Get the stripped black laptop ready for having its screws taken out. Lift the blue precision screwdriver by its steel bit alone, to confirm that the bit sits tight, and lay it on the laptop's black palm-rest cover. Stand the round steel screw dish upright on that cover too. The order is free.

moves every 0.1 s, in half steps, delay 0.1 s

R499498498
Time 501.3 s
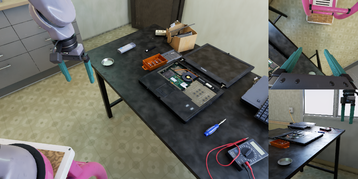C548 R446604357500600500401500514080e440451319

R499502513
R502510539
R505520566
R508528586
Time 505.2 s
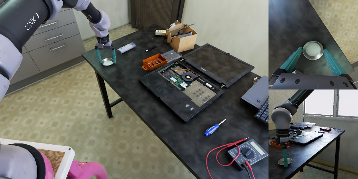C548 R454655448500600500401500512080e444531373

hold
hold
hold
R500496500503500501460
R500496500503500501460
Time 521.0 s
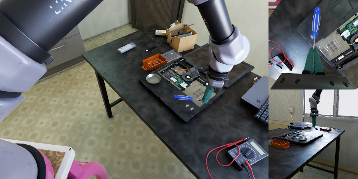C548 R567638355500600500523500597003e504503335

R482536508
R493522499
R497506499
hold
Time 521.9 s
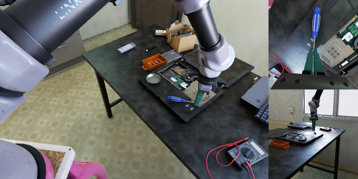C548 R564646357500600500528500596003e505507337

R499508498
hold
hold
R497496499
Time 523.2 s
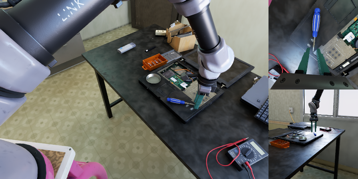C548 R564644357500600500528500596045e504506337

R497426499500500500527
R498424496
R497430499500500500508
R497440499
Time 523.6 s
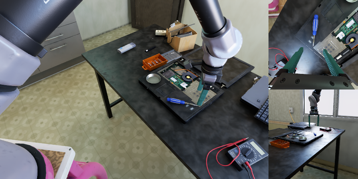C548 R564629357500600500528500596080e499495335

R497452499
R499472498
R499488498
hold
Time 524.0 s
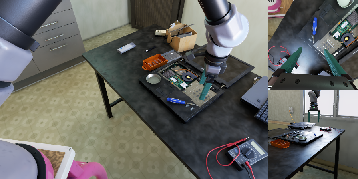C548 R564623357500600500528500596080e497491334

hold
hold
hold
hold
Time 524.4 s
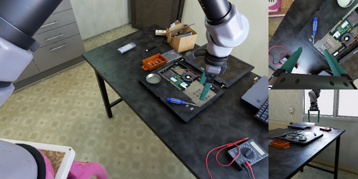C548 R564623357500600500528500596080e497491334

R497496499
hold
hold
hold
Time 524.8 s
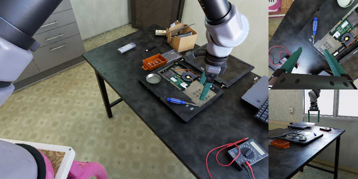C548 R564623357500600500528500596080e497491334

done
